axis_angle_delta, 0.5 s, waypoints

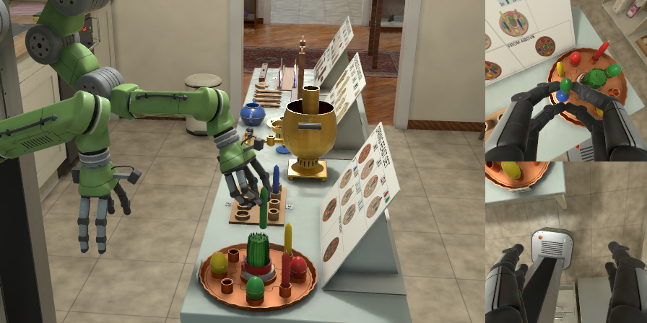R 313 -158 202, 4 5 -100, 14 -99 -5, 126, tips 18 -74 147, 18 74 147, -18 74 147, -18 -74 147. L 550 133 161, 51 -13 -85, -25 -97 0, 13, tips 18 14 147, 18 -15 147, -18 -7 144, -18 5 143. Base. Camera 950 -1197 869, -29 87 -40, 95 31 0

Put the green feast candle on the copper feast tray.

right position: -0.1 0.0 0.0; rotation: 0.80 -0.57 -0.18 0.1; index: 0.0 0.0 0.0; middle: 0.0 0.0 0.0
left position: -6.6 -2.7 -4.0; rotation: -0.09 -0.09 -0.99 2.6; gripper: 0.0; thumb: 0.0 -1.0 -0.4; index: 0.0 1.5 -0.6; middle: 0.0 0.5 -0.2; ring: 0.0 -0.5 -0.2
base: 0.0 0.0 0.0
